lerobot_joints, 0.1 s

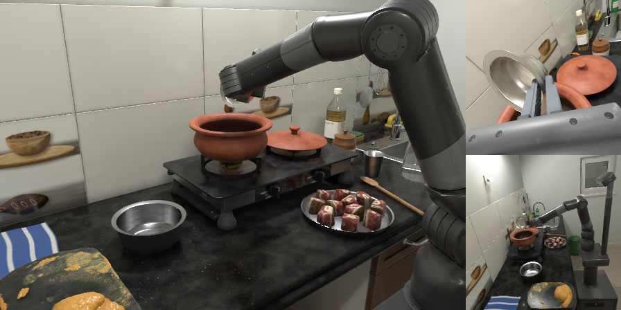R joints -64 23 -52 100 -70 54 -63, 677 45 362, 63 -74 -24, -78 -61 -15, 10. Camera -208 766 551, 76 -56 -33, -59 -81 0
{"j1.pos": -64.0, "j2.pos": 22.7, "j3.pos": -51.8, "j4.pos": 99.7, "j5.pos": -69.9, "j6.pos": 54.1, "j7.pos": -62.9, "grip.pos": 9}

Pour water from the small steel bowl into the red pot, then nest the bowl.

{"j1.pos": -62.0, "j2.pos": 20.1, "j3.pos": -47.9, "j4.pos": 96.1, "j5.pos": -59.7, "j6.pos": 55.6, "j7.pos": -69.1, "grip.pos": 0}
